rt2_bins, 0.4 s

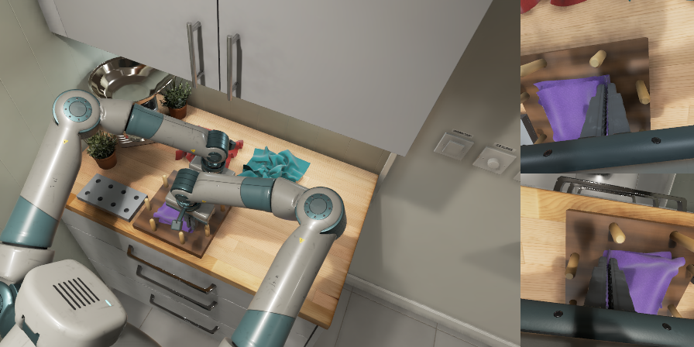R 499 67 49, 11 10 -99, 0 99 10, 4. L 600 68 49, -5 11 -99, 0 -99 -11, 4. Base. Camera 15 -303 1092, 57 20 -79, 40 -91 6

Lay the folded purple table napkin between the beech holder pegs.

0 128 127 127 128 130 128 255 129 128 128 128 129 128 244 128 128 128
